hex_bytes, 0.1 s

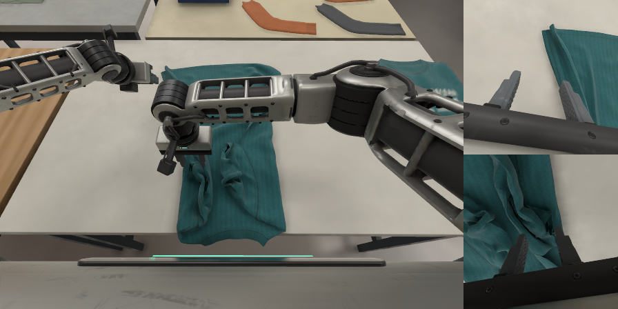R -99 470 250, 0 100 0, -100 0 0, 40. L -263 427 503, 1 77 64, 100 0 -1, 59. Base. Head 0 60. Camera 1337, 0 87 50, 100 0 0

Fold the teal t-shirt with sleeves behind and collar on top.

800800800800800800A20800800800800800800759800800800800800
